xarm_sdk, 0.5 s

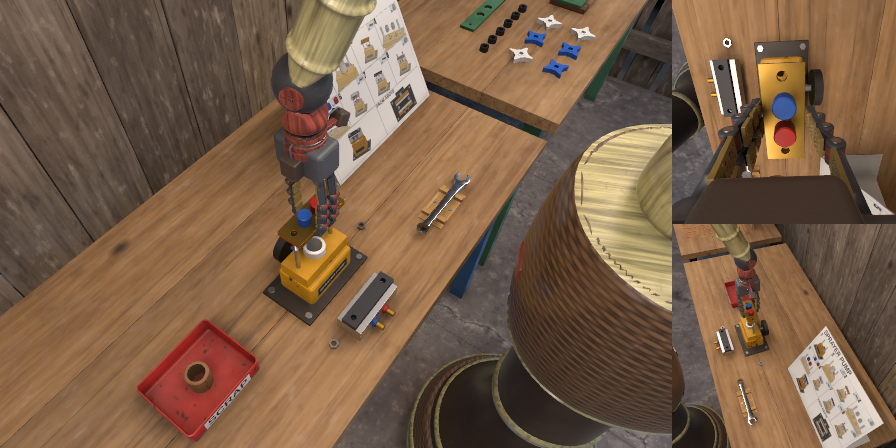R 560 -8 212, 0 1 -100, 94 -34 0, 51. Camera 354 503 902, 18 -58 -80, -96 -29 0
arm.set_servo_cartesian([559.7, -7.5, 211.9, -179.9, -0.3, 70.2])
arm.set_gripper_position(330)

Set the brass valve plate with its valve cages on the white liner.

arm.set_servo_cartesian([557.4, -5.4, 206.4, -179.8, -0.2, 70.2])
arm.set_gripper_position(269)
